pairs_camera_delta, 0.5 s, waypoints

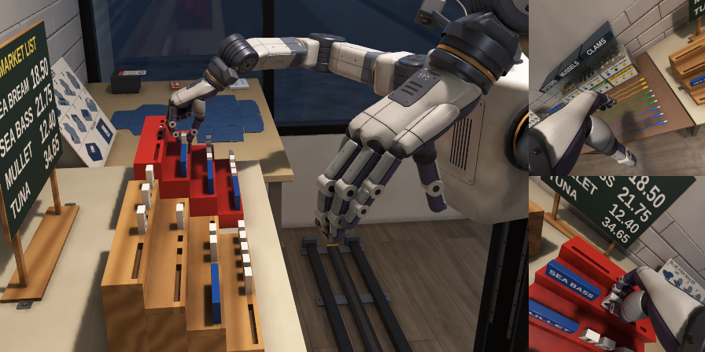R -183 -92 1390, -12 92 38, -99 -7 -13, 7, tips 15 36 124, 24 59 125, 7 57 126, -10 42 56, -22 41 51. L 113 32 577, 1 92 39, 95 -13 28, 96, tips 15 12 123, 21 -106 124, 4 -106 125, -13 -107 122, -28 -104 102. Camera 620, -1 -92 -39

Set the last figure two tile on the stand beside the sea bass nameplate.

R: position x=+0 y=+4 z=+4 rotation rx=-1.3 ry=-2.4 rz=-0.6 grip=-7 thumb thumb_x=+0 thumb_y=+15 thumb_z=-5 index index_x=-1 index_y=-6 index_z=-2 middle middle_x=-1 middle_y=-9 middle_z=-4 ring ring_x=+0 ring_y=+0 ring_z=+0 little little_x=+1 little_y=-1 little_z=+1 | L: position x=+0 y=+0 z=+0
